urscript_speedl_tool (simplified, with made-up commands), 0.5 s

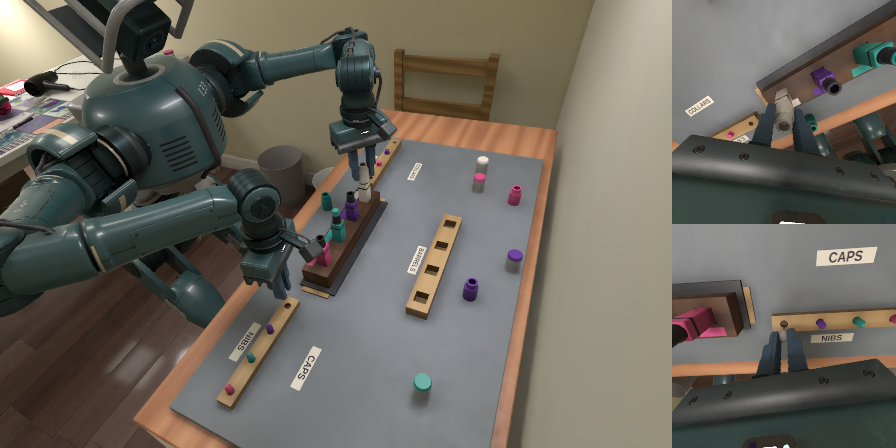R -153 529 423, -1 100 0, -28 0 -96, 10. L 5 479 680, 0 100 0, -93 0 -36, 23. Base. Camera 604, -7 67 74, 99 11 0

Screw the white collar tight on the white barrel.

right: speedl(in_tool([0.000, 0.000, 0.000, 0.00, 0.00, 0.00]), a=5)
right: rq_move(255)
left: speedl(in_tool([0.000, 0.000, 0.000, 0.00, 0.00, -0.40]), a=5)
left: rq_move(174)
set_base([0.000, 0.000, 0.000])
